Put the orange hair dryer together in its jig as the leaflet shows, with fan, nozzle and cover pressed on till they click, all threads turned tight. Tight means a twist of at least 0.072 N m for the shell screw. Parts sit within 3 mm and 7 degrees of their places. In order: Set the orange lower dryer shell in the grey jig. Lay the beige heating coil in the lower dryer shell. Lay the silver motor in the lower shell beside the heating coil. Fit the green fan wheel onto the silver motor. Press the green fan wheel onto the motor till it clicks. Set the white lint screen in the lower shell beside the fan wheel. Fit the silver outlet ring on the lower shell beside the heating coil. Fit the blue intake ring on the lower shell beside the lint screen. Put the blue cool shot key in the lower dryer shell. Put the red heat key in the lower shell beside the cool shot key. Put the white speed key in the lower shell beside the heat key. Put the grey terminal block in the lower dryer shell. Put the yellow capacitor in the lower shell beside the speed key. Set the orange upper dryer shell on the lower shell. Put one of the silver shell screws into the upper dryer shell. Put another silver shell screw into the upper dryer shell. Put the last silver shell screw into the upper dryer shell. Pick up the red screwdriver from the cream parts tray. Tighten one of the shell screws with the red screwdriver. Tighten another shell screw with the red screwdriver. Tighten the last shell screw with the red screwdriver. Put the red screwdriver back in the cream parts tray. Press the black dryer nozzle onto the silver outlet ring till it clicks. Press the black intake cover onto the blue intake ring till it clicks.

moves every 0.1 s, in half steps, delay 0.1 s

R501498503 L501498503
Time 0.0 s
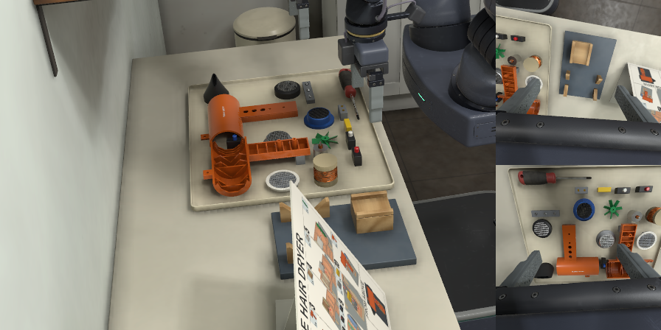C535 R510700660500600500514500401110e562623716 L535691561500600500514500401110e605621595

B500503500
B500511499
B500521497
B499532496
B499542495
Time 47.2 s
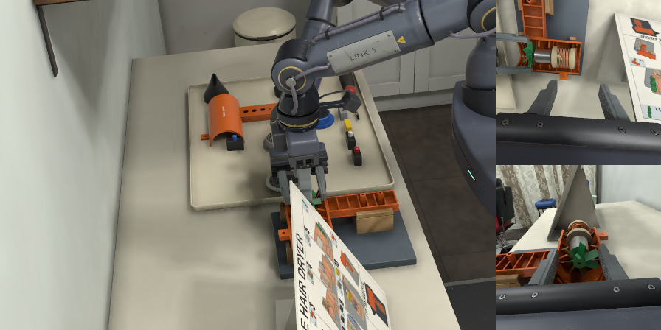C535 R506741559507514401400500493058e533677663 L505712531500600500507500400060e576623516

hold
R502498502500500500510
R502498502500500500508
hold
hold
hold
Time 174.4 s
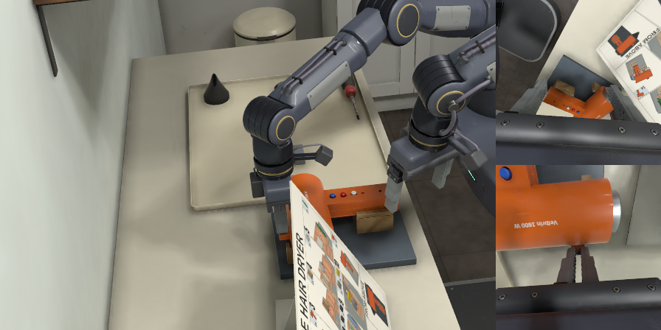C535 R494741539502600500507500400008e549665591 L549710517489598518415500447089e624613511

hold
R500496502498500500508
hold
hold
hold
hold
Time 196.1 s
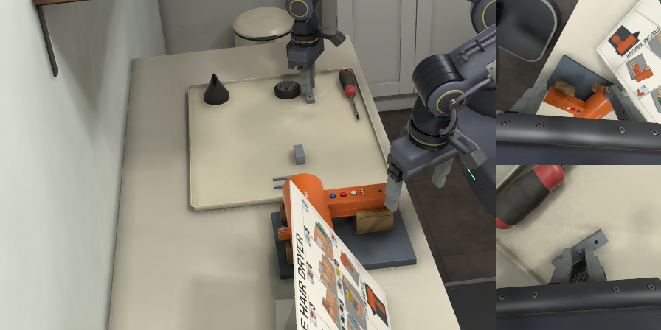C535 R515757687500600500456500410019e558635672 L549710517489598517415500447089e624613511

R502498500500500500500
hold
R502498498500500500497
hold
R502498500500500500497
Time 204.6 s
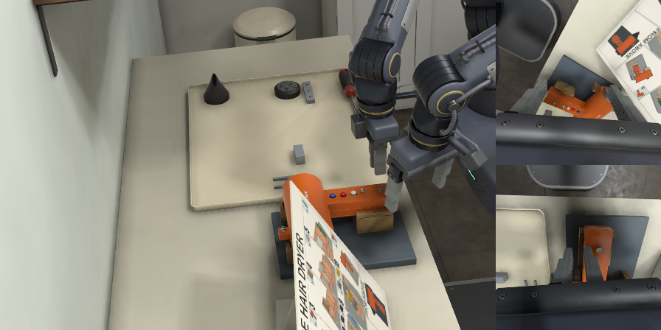C535 R541733570502600500521500402016e573621618 L549710517489598518415500447089e623613511

R502512598502462498500
R500514598502462500500
R500516600502462500500
R500514600502462500500
R499514602500462500500
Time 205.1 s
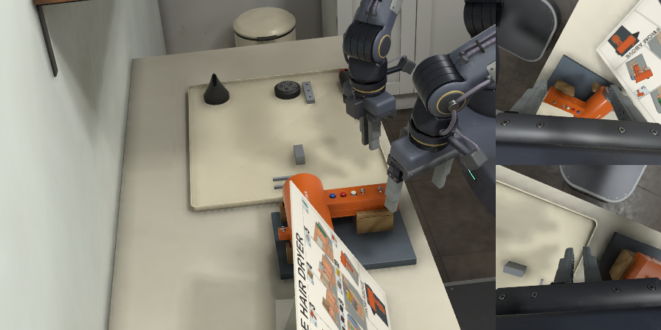C535 R541737596503600502553500415013e571619635 L549710517489598518415500447089e623613511

R500514600500462500500
R500516598502462500500
R500516600502460500500
R500514598502462500500
R500514598502462500500
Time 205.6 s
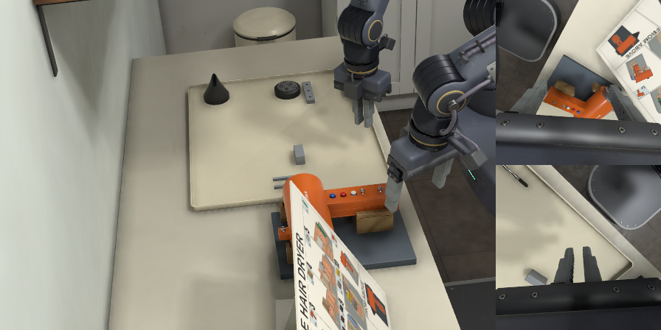C535 R541741623503600503580500440013e572618652 L549710517489598518415500447089e623613511

R499514600502460502500
R500514598502462502500
R500514600502462500500
R499514600502462500500
R498514598500462502500
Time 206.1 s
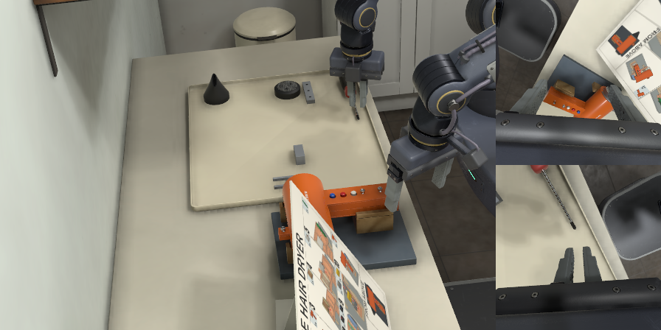C535 R540745649501600505596500471013e576620665 L549710517489598518415500447089e623613511

R500514590500464502500
R501512584502466500500
R499508566502474500500
R501506543502482500500
R501502522
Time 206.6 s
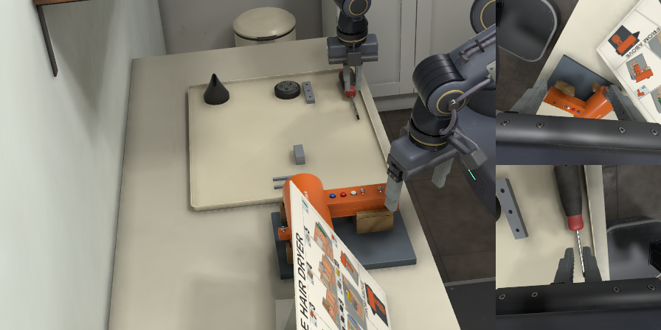C535 R540749672500600505600500501013e579623675 L549710517489598518415500447089e623613511

hold
R502498500500500502500
hold
hold
hold
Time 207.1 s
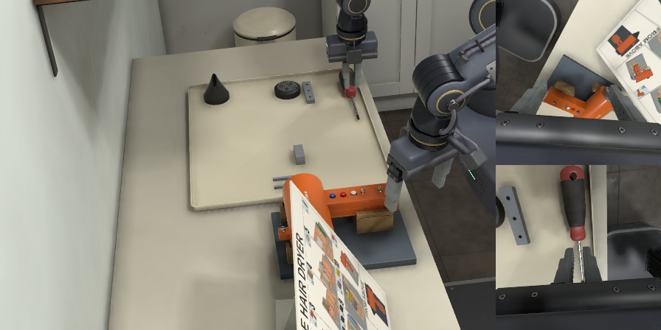C535 R540749675499600506600501505013e580623676 L549710517489598517415500447089e623613511

hold
R502498498
R501500496
hold
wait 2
R502510500
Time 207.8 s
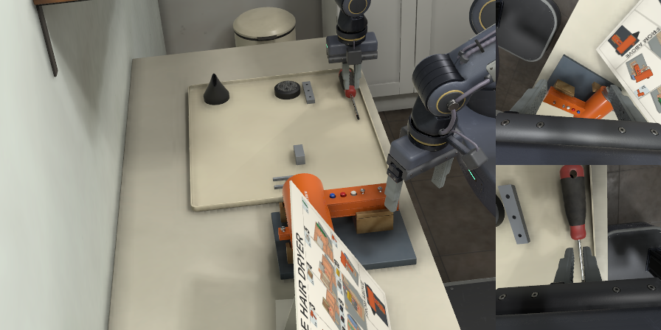C535 R540750675499600506600501505013e579623676 L549710517489598517415500447089e623613511

R502524500500498500500
R502532500
R502532500
R504530499
R502522500
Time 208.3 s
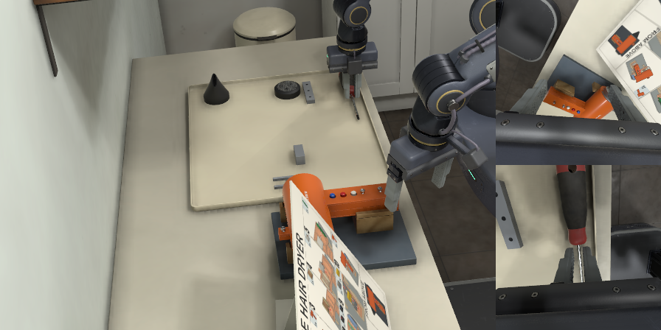C535 R540757674499600506600501506013e573626677 L549710517489598517415500447089e623613511

R502512500
hold
hold
R502498500500500500487
hold
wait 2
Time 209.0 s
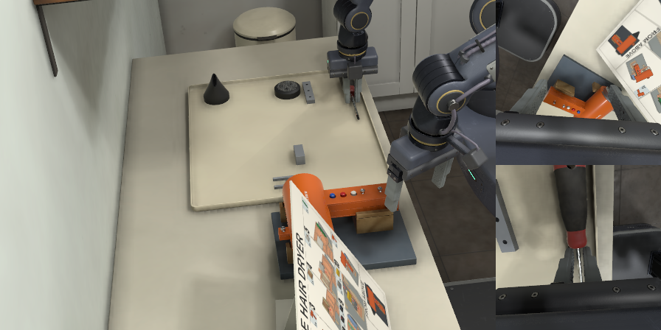C535 R540759674499600506600501506012e570628677 L549710517489598517415500447089e623613511

hold
hold
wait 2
R502476500 L505494522502496502500
R502456500500502500500 L506488546503492504500
R503446493504508501500 L508482570505488505500
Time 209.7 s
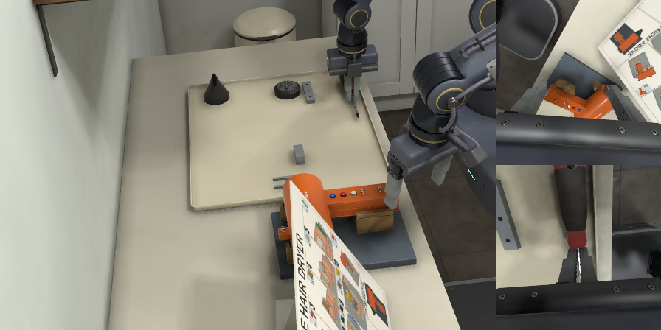C535 R540756674499600506600501506005e572627677 L550709520488598518417500445089e624613511

R501452485506514501500 L510478586507486505466
R499466478510520500500 L510476596509484504500
R501480473512526500500 L511474602508482507500
R504486469516530497500 L511474602508482507500
R505486466516534497500 L511474602509484506500
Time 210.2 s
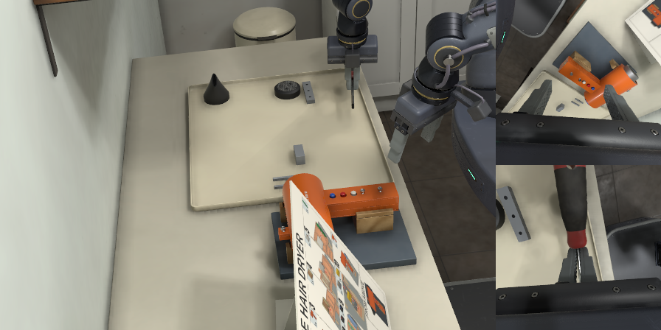C535 R540747669501599514599501488005e578621671 L552703544480596521425499433068e631614511

R504484462516534497500 L510474606509484506500
R505486464515534495500 L512474604508482509500
R505486464515534495500 L512474604508482509500
R504484462515534493500 L510474604508482509500
R506484462515534493500 L508476598508484507500
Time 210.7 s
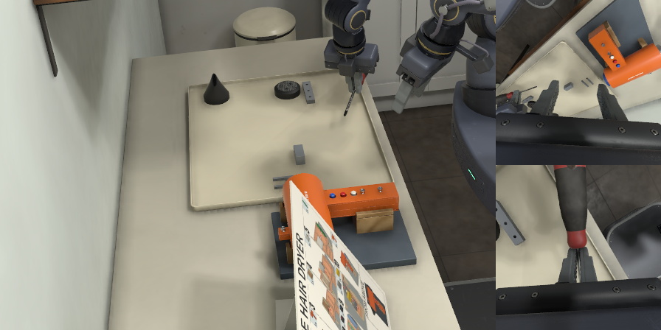C535 R541743660511596527591501458005e573620661 L554696572470593523437499422055e628614510

R506486462514534491500 L508478588508484507500
R506486462512534491500 L508482566505488505500
R506484462512534489500 L507488545505492503500
R508484461512534489500 L505494522
R508484460512534489500
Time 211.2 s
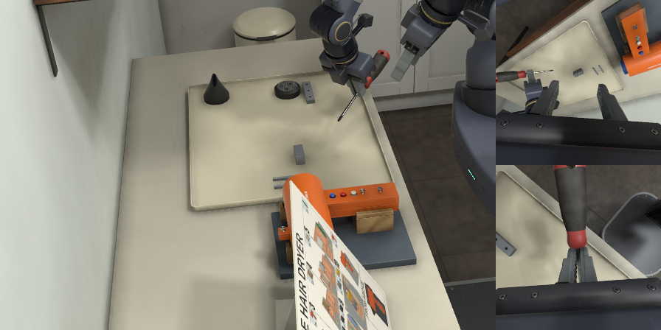C535 R542739650529590532573500432005e566622652 L556692590464590524446500416055e616612513

R506484460510532488500 L502498500
R506484460509534486500
R508484460507534486500
R508484460507534486500
R507484458507534486500
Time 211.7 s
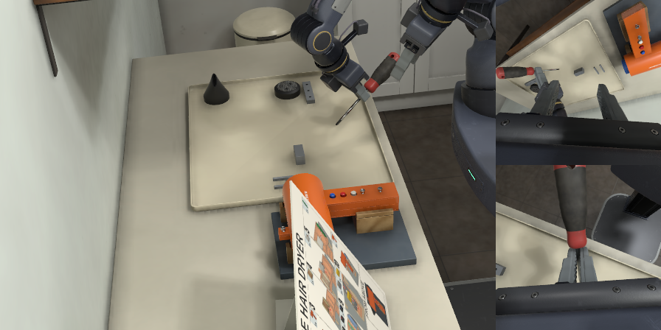C535 R543735639549583527549500413005e560626645 L556692590464590524446501416055e615612513

R506484458507532484500
R507484458505534485500
R507484458503534485500
R506484458503534485500
R505482456503534483500
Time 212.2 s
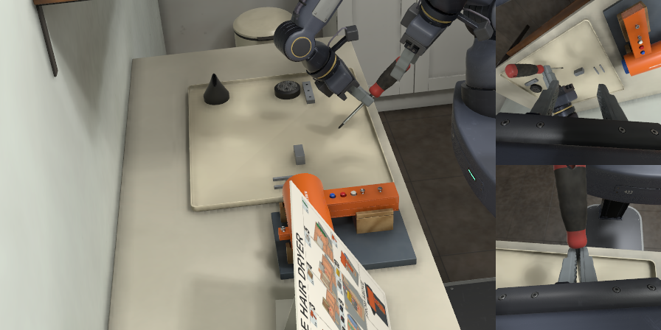C535 R545731627566574513520500402005e555630642 L556692590464590524446501416055e616612513

R505484454501534484500
R505484454499534484500
R505484456499534484500
R505482456499532484500
R503482454497532484500
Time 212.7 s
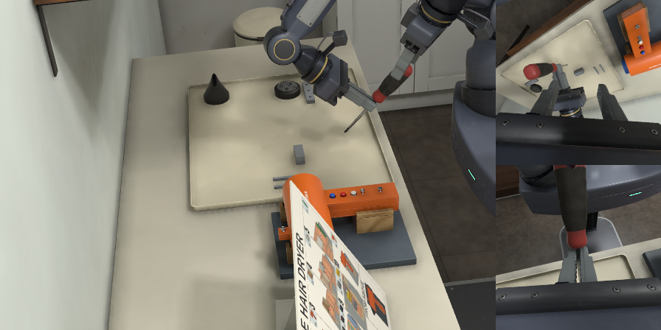C535 R546727615578562491488500401005e551634641 L556692590464590524445501416055e616612513

R502482453495534485500
R501484455495534485500
R501484455495534485500
R501484457493532485500
R502484461493528487500
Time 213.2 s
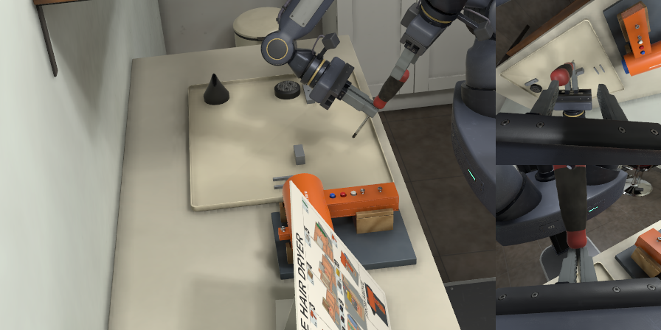C535 R545723603579550464459500409005e549636643 L556692590464590524445501416055e616612513

R500488471494522491500
R500492480497516495500
R502494489
hold
hold
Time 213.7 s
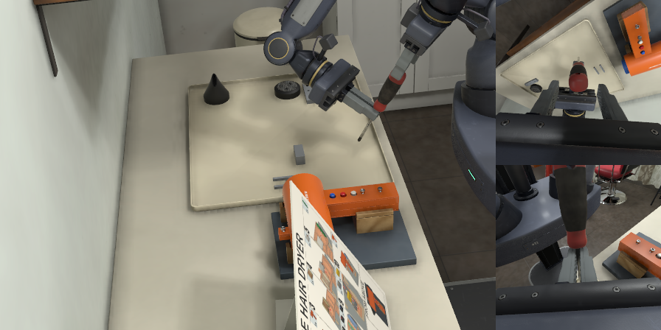C535 R545721597575544451446500416005e549636645 L556692590464590524445501416055e616612513

hold
hold
hold
R502500502
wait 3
L498506502502492500500
L495516507505486497500
L492526510505486497500
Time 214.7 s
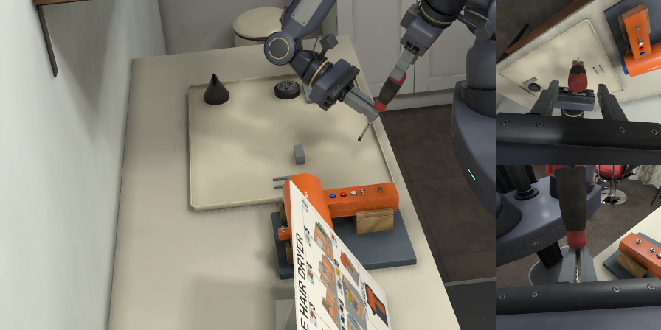C535 R545721597575544451446500416005e549636645 L555693591463590524449502414055e615612514

L488532511505486497500
L486538511504490497500
L484542512
L486540511
L489532508
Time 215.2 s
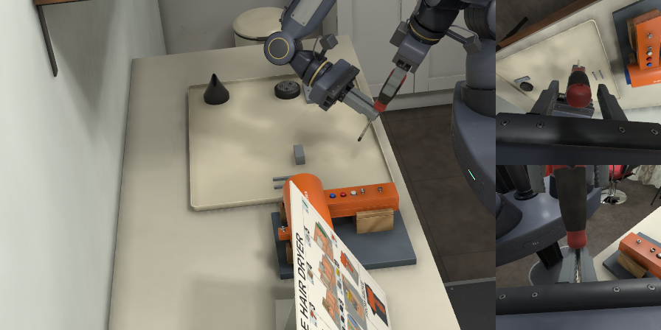C535 R545721597575544451446500416005e549636645 L551703594464590524456506410055e605612518

L495516505
hold
L502500500
L502500500500500500460
L502500500500500500460
L502498500500500500460
hold
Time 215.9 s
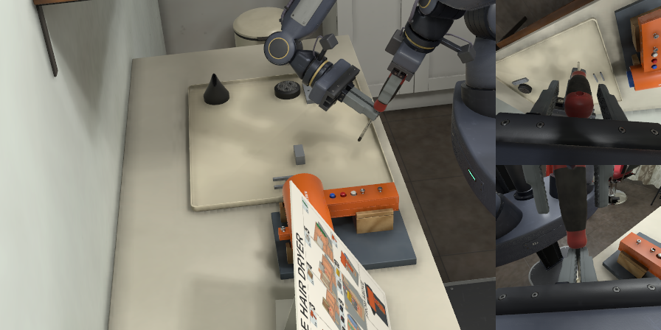C535 R545721597576544451446500416005e549636645 L550706595464590524456506410055e601612521

hold
L502500500500500500460
L502500500500500500468
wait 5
R502498500500500500517
hold
hold
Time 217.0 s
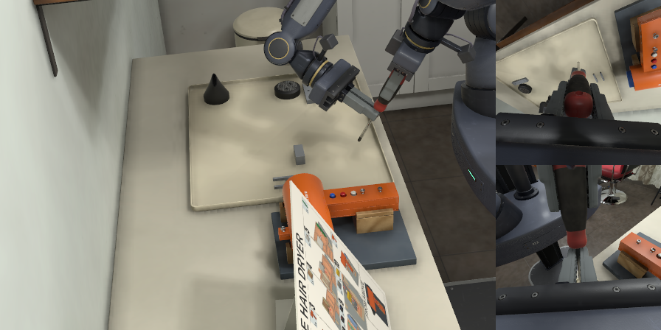C535 R545721597576544451446500416005e549636645 L550706594464590524456506410031e601612521

hold
hold
hold
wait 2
R491492508
R479486519 L504496497
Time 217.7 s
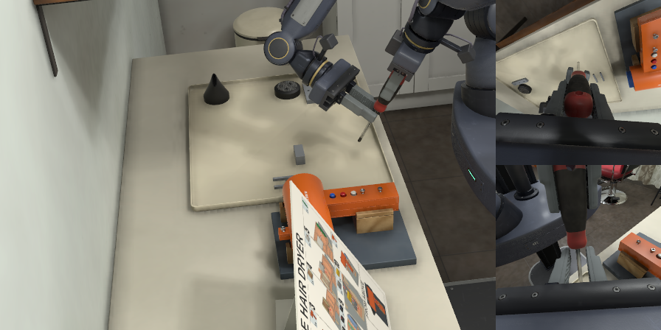C535 R545721597576544451446500416022e549636645 L550706594464590524456506410031e601612521

R479486529 L507484486
R485490538 L513472473
R490492549 L511466457497496496500
R492496559 L505468446494492491500
R492498567 L492478442490486484500
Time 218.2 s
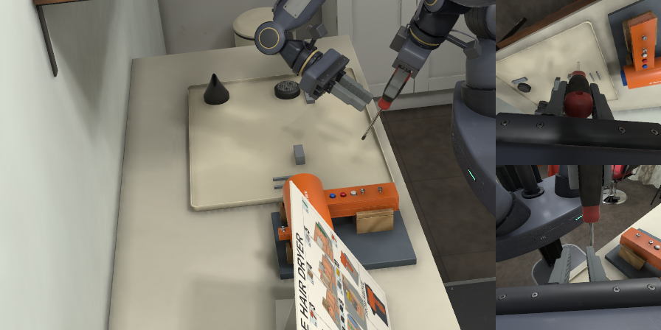C535 R541718606576544451446500416022e549636648 L551702589464591523457506410031e608612516

R493496563 L484492444488482480500
R494496550 L478496443487480476500
R497498533500500500500 L478496441489480476500
R500498518 L479496439488478474500
L479494439488478474500
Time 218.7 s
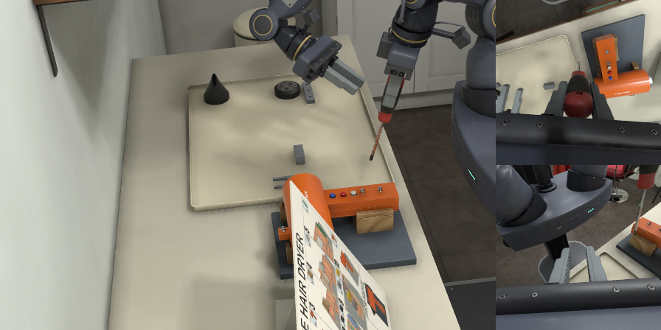C535 R538718620575544451446500416022e550637655 L547699574480598509472503404031e608612515

L481494449491482477500
L485496458494486483500
L492498471495490487500
L496500480498486492500
L498500492499456496500
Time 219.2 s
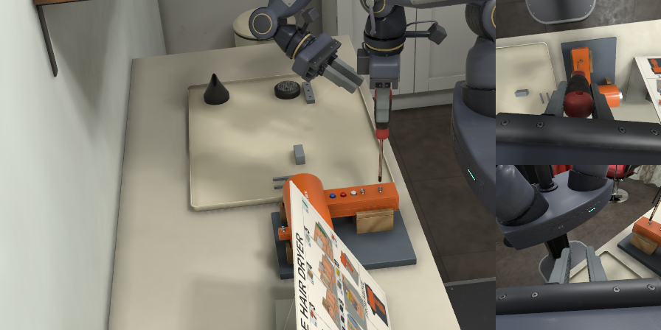C535 R538718621575544451446500416022e550637655 L542698561499600500488500401031e601613515

L500500498500422500500
L502498502500404500500
L502498500500402500500
L502498500500400500500
L500498502500400500500
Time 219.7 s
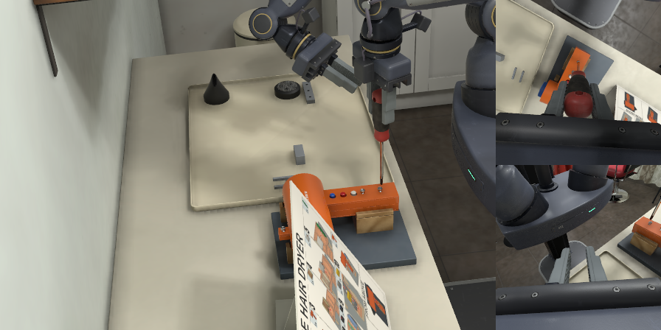C535 R538718621575544451446500416022e550637655 L542698560501600500552500415031e601613517

L502498502500400500500
L502498500500400500500
L502498500500398502500
L502500500500400500500
L502500500500400500500
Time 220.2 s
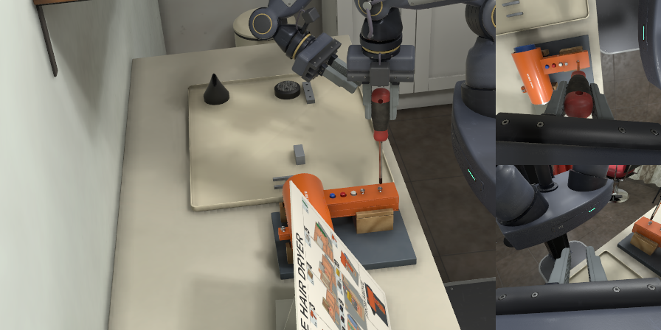C535 R538718621576544451446500416022e550637655 L541698560500600501600500491031e603612518

L500498500500406500500
L502498500498442500500
L502498500498478500500
hold
hold
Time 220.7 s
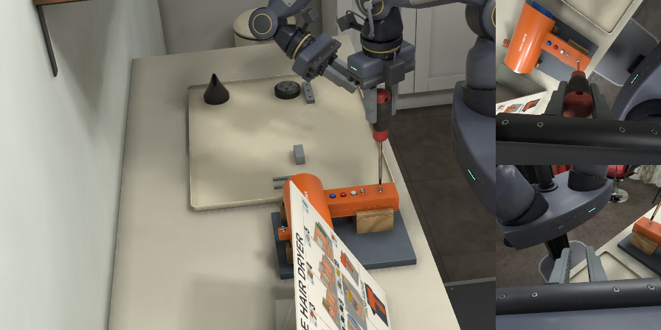C535 R538718621576544451446500416022e550637655 L541698560500600500586500552031e603612520

L502504498
L502510498
L502512498
L504510499502508500500
L502506500502544500500
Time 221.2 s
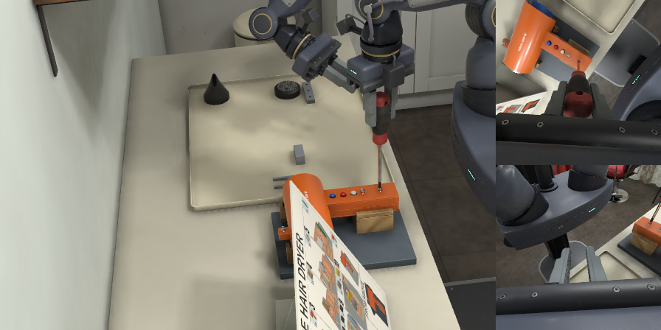C535 R538718621575544451446500416022e550637655 L541700560500600500586500552031e602612520

L502502502500584500500
L500502502500604500500
L502502502500608500500
L502502500502612500500
L502502502502610500500
